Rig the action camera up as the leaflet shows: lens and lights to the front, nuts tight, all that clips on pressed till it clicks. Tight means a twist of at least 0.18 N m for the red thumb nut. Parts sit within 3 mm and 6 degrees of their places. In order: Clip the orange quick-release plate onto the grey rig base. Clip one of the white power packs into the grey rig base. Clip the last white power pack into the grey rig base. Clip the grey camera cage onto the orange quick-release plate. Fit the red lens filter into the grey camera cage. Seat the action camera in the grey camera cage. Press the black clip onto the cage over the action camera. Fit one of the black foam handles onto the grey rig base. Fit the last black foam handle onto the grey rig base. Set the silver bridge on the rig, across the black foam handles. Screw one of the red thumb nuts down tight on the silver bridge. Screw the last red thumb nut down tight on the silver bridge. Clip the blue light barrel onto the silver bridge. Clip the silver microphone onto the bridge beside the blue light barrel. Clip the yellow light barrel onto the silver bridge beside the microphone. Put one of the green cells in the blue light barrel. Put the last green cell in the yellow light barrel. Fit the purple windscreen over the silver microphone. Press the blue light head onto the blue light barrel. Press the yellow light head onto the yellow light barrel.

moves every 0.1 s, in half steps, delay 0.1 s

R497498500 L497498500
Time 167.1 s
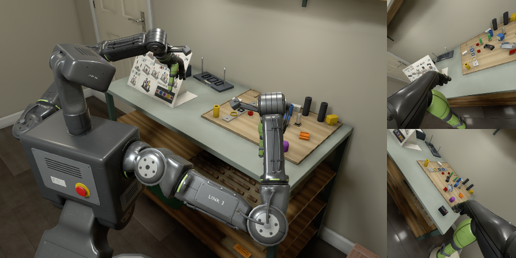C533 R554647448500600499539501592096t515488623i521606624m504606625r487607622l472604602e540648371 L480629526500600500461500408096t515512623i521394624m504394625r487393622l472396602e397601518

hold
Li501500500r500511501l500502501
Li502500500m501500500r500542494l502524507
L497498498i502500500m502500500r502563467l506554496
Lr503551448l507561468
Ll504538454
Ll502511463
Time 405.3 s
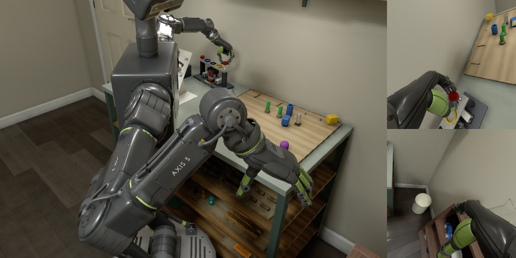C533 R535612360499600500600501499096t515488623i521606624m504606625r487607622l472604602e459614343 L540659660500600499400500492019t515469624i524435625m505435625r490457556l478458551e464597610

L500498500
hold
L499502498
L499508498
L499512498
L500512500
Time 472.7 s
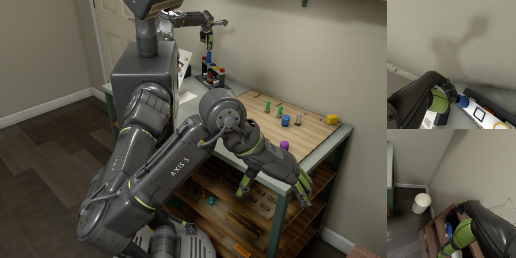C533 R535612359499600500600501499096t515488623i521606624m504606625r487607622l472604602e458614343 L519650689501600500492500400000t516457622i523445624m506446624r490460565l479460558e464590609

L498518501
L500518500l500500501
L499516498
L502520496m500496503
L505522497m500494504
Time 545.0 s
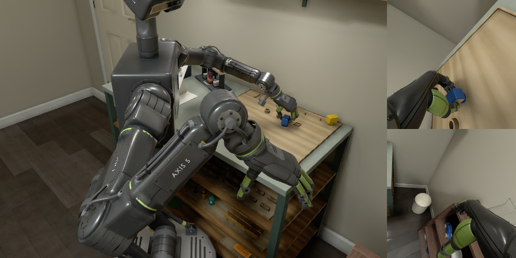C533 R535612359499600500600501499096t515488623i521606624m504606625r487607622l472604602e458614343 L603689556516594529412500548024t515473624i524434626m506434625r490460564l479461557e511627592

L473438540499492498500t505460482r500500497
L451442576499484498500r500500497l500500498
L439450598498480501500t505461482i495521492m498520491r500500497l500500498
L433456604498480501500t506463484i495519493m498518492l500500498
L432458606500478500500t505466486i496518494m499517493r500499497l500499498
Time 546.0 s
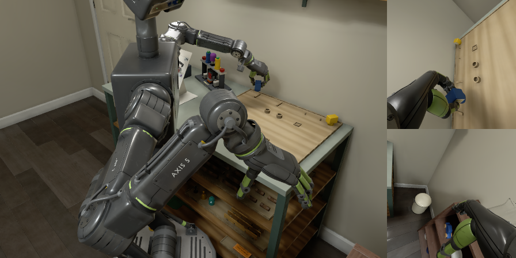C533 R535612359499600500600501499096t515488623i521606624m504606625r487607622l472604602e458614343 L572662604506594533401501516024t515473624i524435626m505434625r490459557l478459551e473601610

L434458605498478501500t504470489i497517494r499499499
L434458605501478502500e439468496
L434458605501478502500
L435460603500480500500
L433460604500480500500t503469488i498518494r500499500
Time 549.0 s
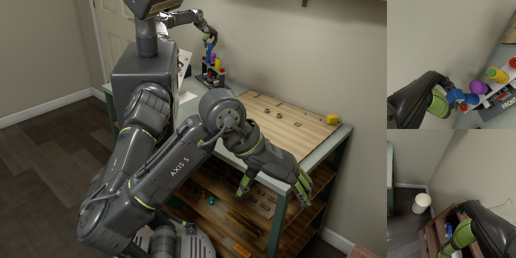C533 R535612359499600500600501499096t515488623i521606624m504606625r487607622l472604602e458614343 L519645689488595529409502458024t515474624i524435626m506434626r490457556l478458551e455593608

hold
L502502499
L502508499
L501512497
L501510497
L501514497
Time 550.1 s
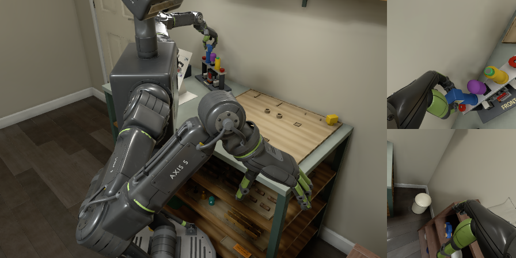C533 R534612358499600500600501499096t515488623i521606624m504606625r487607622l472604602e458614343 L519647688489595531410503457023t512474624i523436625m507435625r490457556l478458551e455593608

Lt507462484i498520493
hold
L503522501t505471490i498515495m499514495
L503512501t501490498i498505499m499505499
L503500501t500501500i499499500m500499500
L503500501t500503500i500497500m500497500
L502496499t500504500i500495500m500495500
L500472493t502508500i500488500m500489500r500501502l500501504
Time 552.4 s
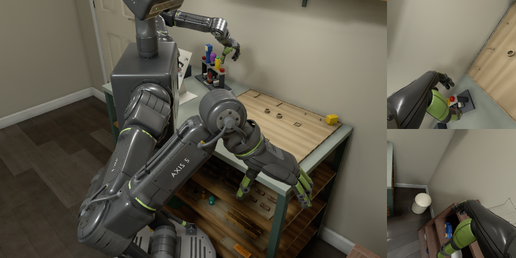C533 R535612359499600500600501499096t515488623i521606624m504606625r487607622l472604602e458614343 L540640613483594529417503444058t515490624i524417626m506417625r490460566l479461560e455584607

hold
hold
hold
hold
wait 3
B501500497
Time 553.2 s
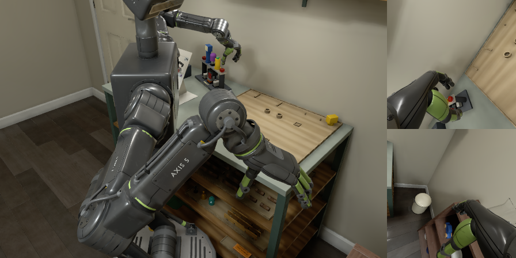C533 R535612359499600500600501499096t515488623i521606624m504606625r487607622l472604602e458614343 L540640612483595528418502443058t515490624i524417626m506417625r490460566l479461560e455585607

B502499487
B505497473
L502500499 B507496459
B509495448
B511494438
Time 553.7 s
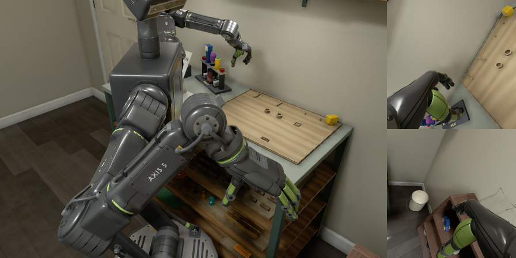C533 R523612349499600500599501487096t515488623i521606624m504606625r487607622l472604602e446614342 L559640600487595530412502453058t515490624i524417626m506417625r490460566l479461560e473584605

B513493431
B513493428
B513493428
B512493432
B511494439
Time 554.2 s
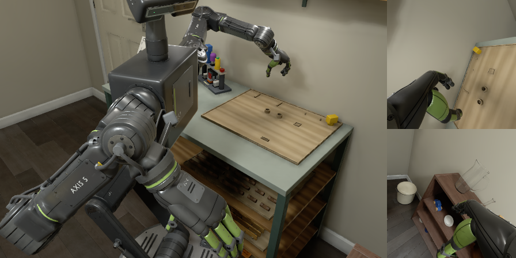C533 R495612332499600500592501461096t515488623i521606624m504606625r487607622l472604602e417615346 L595640565495594532402502478058t515490624i524417626m506417625r490460566l479461560e513585592

B509495448
B507496461
B505497474
B502499489
hold
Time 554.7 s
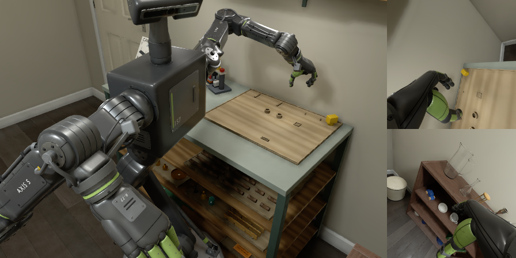C533 R479612326499600501586501450096t515488623i521606624m504606625r487607622l472604602e405615350 L608640544499594533400502491058t515490624i524417626m506417625r490460566l479461560e531585582

hold
hold
hold
hold
L528520504500498500500
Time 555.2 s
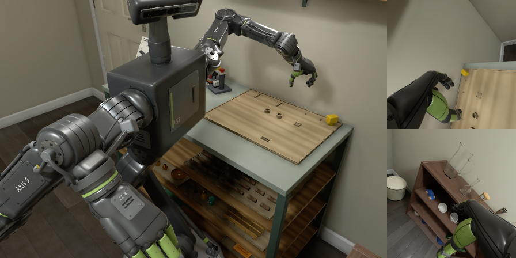C533 R479612327499600500586501450096t515488623i521606624m504606625r487607622l472604602e404615350 L608640544499595533400502491058t515490624i524417626m506417625r490460566l479461560e531584582

L555544512500496500500
L579560518500494500500
L592564523500492500500
L599570524502490501500
L597570523502490501500
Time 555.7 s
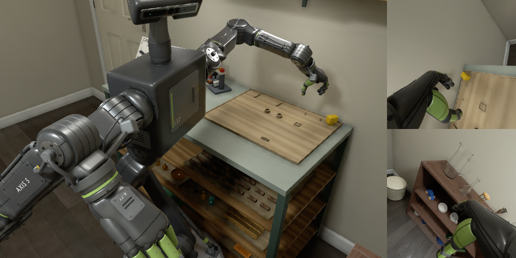C533 R479612327499600500586501450096t515488623i521606624m504606625r487607622l472604602e404614350 L626653549496595532401501486058t515490624i524417626m506417625r490460566l479461560e543594578

L599570524502490501500
L599568524502490501500
L596566524503492499500
L590564523503492499500
L559556516501494498500
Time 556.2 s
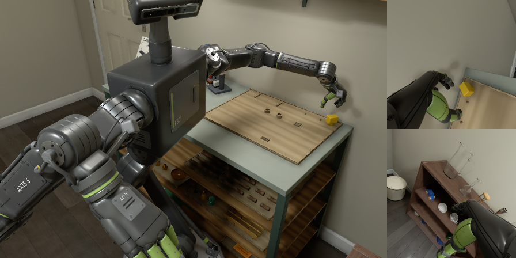C533 R479612327499600500586501450096t515488623i521606624m504606625r487607622l472604602e404615350 L653673555491594533403499477058t515490624i524417626m506417625r490460566l479461560e561616564

L528544506
L509522505
hold
hold
hold
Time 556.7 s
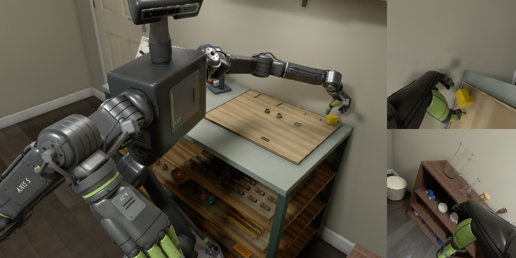C533 R479612327499600500586501450096t515488623i521606624m504606625r487607622l472604602e404615350 L659681557491594533403500475058t515490624i524417626m506417625r490460566l479461560e566622554

hold
hold
hold
L497496501
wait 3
L496512503
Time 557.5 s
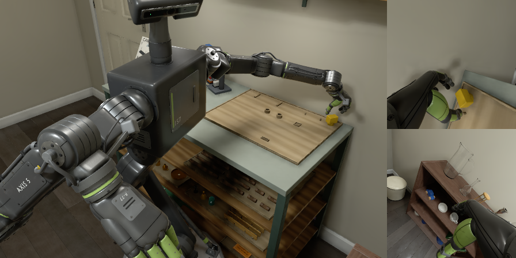C533 R479612327499600500586501450096t515488623i521606624m504606625r487607622l472604602e404614350 L659680557491594533403500475058t515490624i524417626m506417625r490460566l479461560e566622555

L495524502498502499500
L496528500
L498524499
L498524499
L498522499t500494500i500505500m500506500
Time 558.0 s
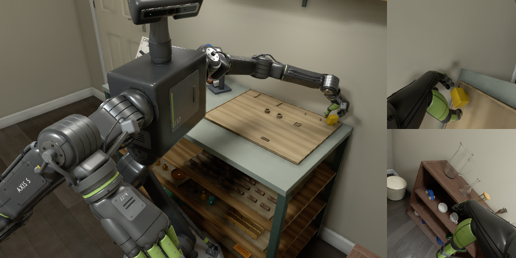C533 R479612327499600500586501450096t515488623i521606624m504606625r487607622l472604602e404614350 L658686557492594532403500476058t515490624i524417626m506417625r490460566l479461560e566624554

L497512501t500488500i500511500m500512500
Lt500488500i500511500m500512500
Lt500489500i500508500m500507500
Lt500500499i500502500m500501500
Lt501485497i499508498m500507497r500500499l500500499
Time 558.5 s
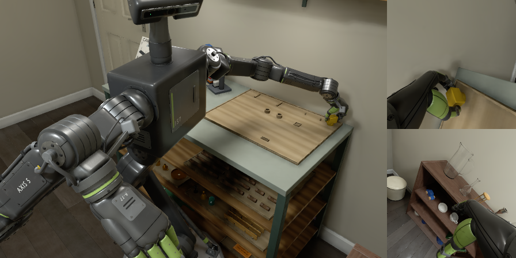C533 R479612327499600500586501450096t515488623i521606624m504606625r487607622l472604602e404614350 L658690557492594532403500476040t515482625i524426626m506426626r490460566l479461560e566626553

Lt503470491i498516496m499515494r500500497l500500497
Lt504459485i498520494m499519492
L499494502m499518493r500500497
L496472503t504460485i498522494m499520493r500500497l501499498
L489446508500498500500l501499498e494470524
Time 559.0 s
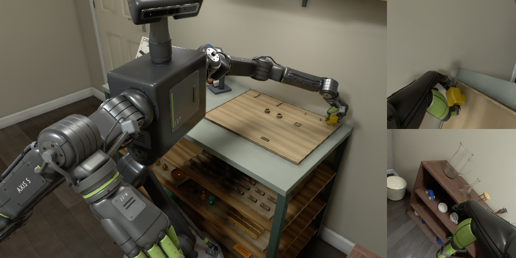C533 R479612327499600500586501450096t515488623i521606624m504606625r487607622l472604602e404614350 L658689557492594532403500476037t515480624i524427625m506428625r490460563l479461557e566626553

L461440534500484500500r500500497l501499498e478460545
L431448560500470500500t504461486i498521494l500500498e460452562
L411456577500464500500t504463487i498520494m500519493r500499497l500500498
L404462580500462500500t503465488i498520495m500518494l500500498
L403464584499460502500t503466489i498519495m500517494r500499498l500499498
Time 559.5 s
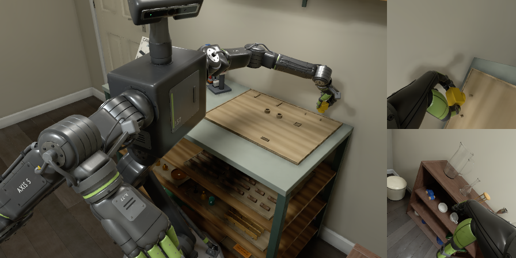C533 R479612327499600501586501450096t515488623i521606624m504606625r487607622l472604602e404615350 L645677568487594531409500459037t515480624i524427626m506428625r490460559l479460554e558614567

L403464582499460502500t503467489i498518495r500499498
L403464582499460502500t503468490m499516495l500499499
L403464582499462502500r500499499l500499499
L403464584501460503500i499517496r499499499
L403464582502460501500
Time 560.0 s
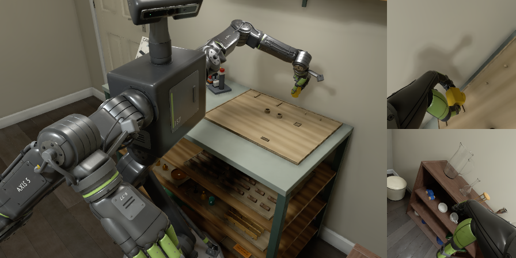C533 R479612327499600500586501450096t515488623i521606624m504606625r487607622l472604602e404615350 L619667591476594523430500429038t515480624i523427625m506428625r490458556l478458551e543593578

L403464582500462500500
L403464582499462502500e448450508
L406464581499462502500
L406464581500460500500
L404464580500460500500t502469491r500499500
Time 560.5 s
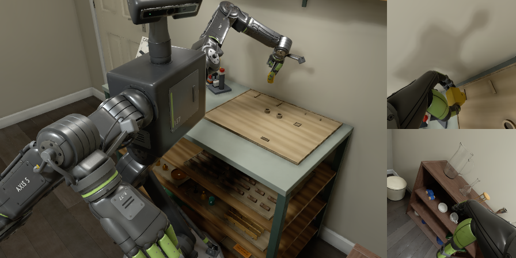C533 R479612327499600500586501450096t515488623i521606624m504606625r487607622l472604602e404614350 L592658613469594513460500408038t515480624i524427626m506427625r490458556l478458551e529577580

L404464580499462502500
L403464582501462503500
L404464580502462501500
L405464578500462500500
L404464580500462500500t503468490
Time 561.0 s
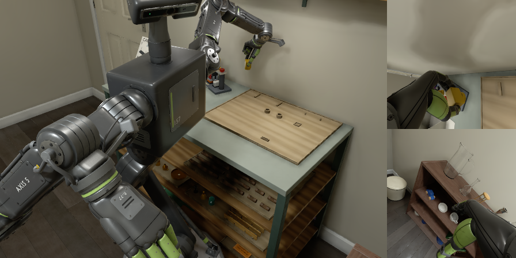C533 R479612327499600500586501450096t515488623i521606624m504606625r487607622l472604602e404614350 L565649635466594501496500400038t514481624i524428626m506428625r490457556l478458551e518570580

L403464582501462503500
L405464578501462503500
L406464577500462500500t504467489i498517495
L415470570500466500500
L442490548502476501500
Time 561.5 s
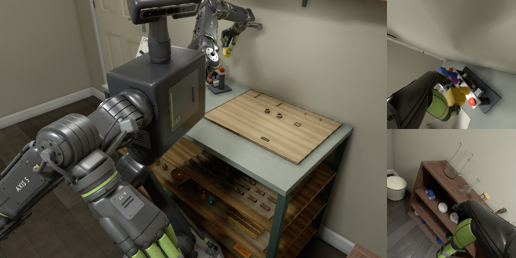C533 R479612327500600500586501450096t515488623i521606624m504606625r487607622l472604602e404614350 L536639659469594487535499407038t515481624i524428625m506428625r490457556l478458551e515576583

L471510525502488501500t504466489i498518495m500517494
L489512508t503465489i498519495
hold
L501496498
L501494498502500501500
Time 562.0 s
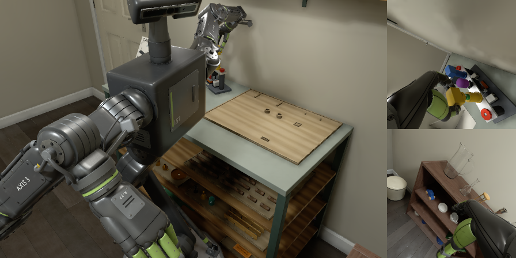C533 R479612327499600500586501450096t515488623i521606624m504606625r487607622l472604602e404614350 L530641664470594484543499410038t515480624i524428625m507428625r490457556l478458551e516580584

L501498498
L503506499501496503500
L504512502500494504500t504466489i498518495
L504514500501496503500
L503512499
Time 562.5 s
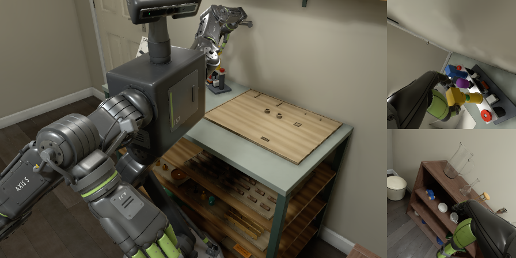C533 R479612327499600500586501450096t515488623i521606624m504606625r487607622l472604602e404614350 L530642665469594484545500411038t515480624i524428625m507428625r490457556l478458551e519583584

L501510498
L502508496
hold
hold
L501498498
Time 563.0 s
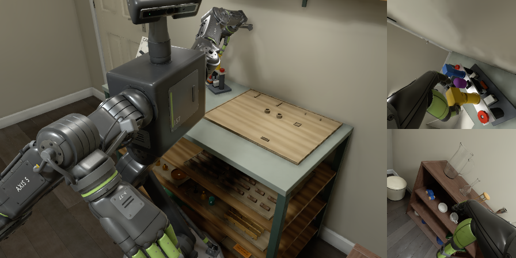C533 R479612327499600500586501450096t515488623i521606624m504606625r487607622l472604602e404614350 L531645665469594484546500411038t515481624i524428625m507428625r490457556l478458551e519585585

hold
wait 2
L500496496
L501496494
L502496496
hold
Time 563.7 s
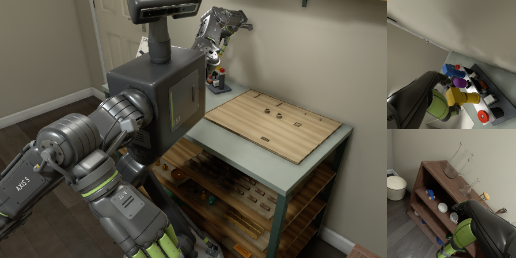C533 R479612327499600500586501450096t515488623i521606624m504606625r487607622l472604602e404614350 L530645665469594484546500411038t515481624i524428625m507428625r490457556l478458551e519584585

hold
hold
L502500496
L502506496
L501510498
L501510498
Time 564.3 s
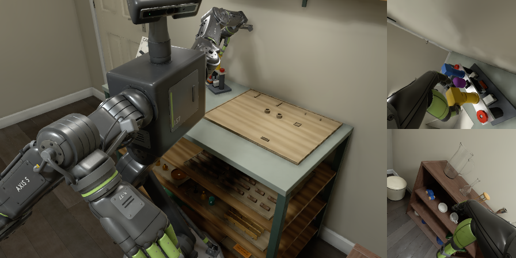C533 R479612327499600500586501450096t515488623i521606624m504606625r487607622l472604602e404614350 L531646665469594484546500411038t515481624i524428625m507428625r490457556l478458551e519584585

L501510498
L502514496
L504518497
L504522500
L504522500t506465489
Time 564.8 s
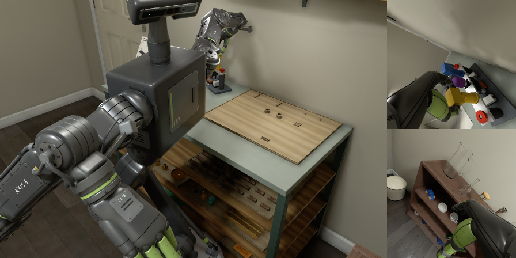C533 R478612326499600501586501450096t515488623i521606624m504606625r487607622l472604602e404614350 L530647664469594485546501411037t514481624i524428625m507428625r490457556l478458551e519586585

Lt504464488i498518495m499517494
Lt505463487i498519495m499518493
Lt505462487
Lt505461487i498520495
L505512498t502479496i499510498m500510498
L505500498t500500501i499500500m500500501
L504496500t500502500i500498500m500498500
L503496499t500504500i500496500m500496500
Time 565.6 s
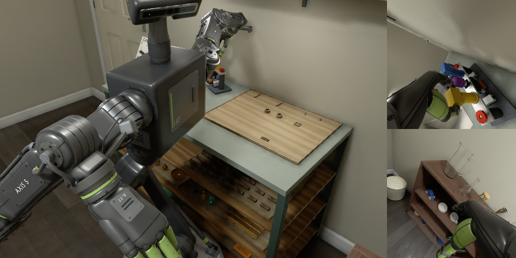C533 R479612327499600500586501450096t515488623i521606624m504606625r487607622l472604602e404614350 L530647664469594485546501411039t514482624i524428625m507428625r490457556l478458551e519586585

L502484496t500509499i500489500m500490499r500501502l500501501
L500460496t501508500m500490500r500500504l501502505
L478440504504500493500t501504500i500494500m500494500r500501504l500501503
L442430514509500480500t501500500r500503504l501502505
L410432524513500471500t501498500r500502504l500501504
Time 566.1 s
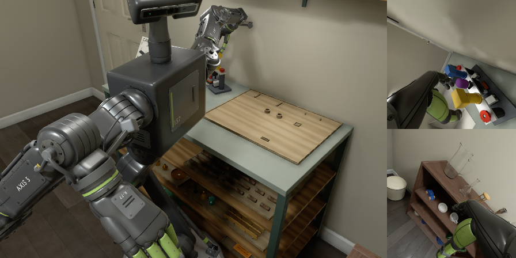C533 R479612327499600500586501450096t515488623i521606624m504606625r487607622l472604602e404614350 L529640665470594485546500411059t514491624i524417625m507417625r490458560l478460555e516581584

L395442525516500466500r500501505
L406456522515500467500
L430468517511500476500l501500501
L463482510508500486500r500500501
Ll501500501
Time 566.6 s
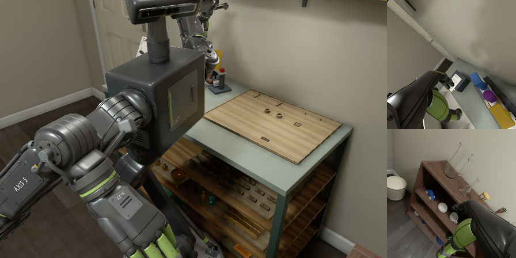C533 R478612327500600500586500450096t515488623i521606624m504606625r487607622l472604602e404614350 L506627672497600497546499411057t515489624i524417625m507417625r490460565l478461559e489573581

L501498498
hold
hold
L500498500
hold
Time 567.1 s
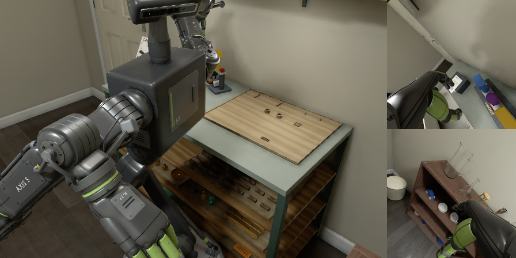C533 R479612327499600500586501450096t515488623i521606624m504606625r487607622l472604602e404614350 L504626673500600499546499411057t515489624i524417625m507417625r490460566l479461559e486573580

hold
hold
hold
hold
hold
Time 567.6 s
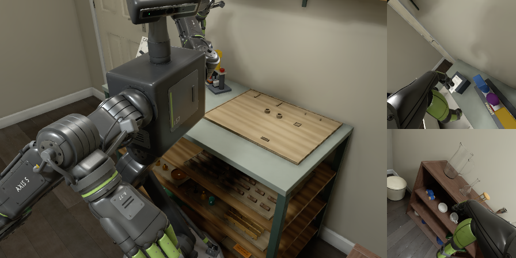C533 R479612327499600500586501450096t515488623i521606624m504606625r487607622l472604602e404614350 L504626673500600499546499411057t515489624i524417625m507417625r490460566l479461559e487573580

hold
hold
hold
hold
hold
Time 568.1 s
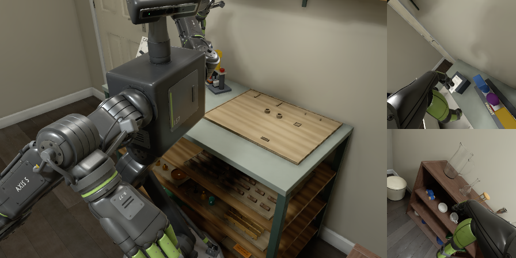C533 R479612327499600500586501450096t515488623i521606624m504606625r487607622l472604602e404614350 L504626673500600499546499411057t515489624i524417625m507417625r490460566l479461559e487573580

done
